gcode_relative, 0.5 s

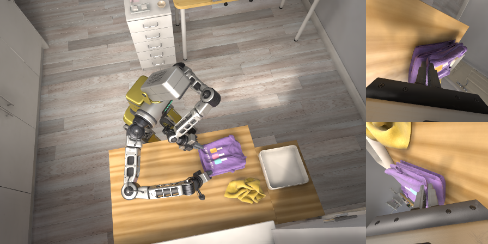R 480 -168 61, 21 71 -67, -47 -53 -71, 7. L 362 -65 61, 68 30 -67, 47 53 71, 7. Base. Camera 563 -472 1459, -25 32 -91, 85 53 -4

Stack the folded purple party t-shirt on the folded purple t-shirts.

T1 G91 G1 X-2.1 Y-2.2 Z-0.3 A0.1 B0.0 C-0.6 S22.0
T2 G91 G1 X-2.3 Y-2.4 Z0.3 A0.0 B0.0 C0.0 S21.6
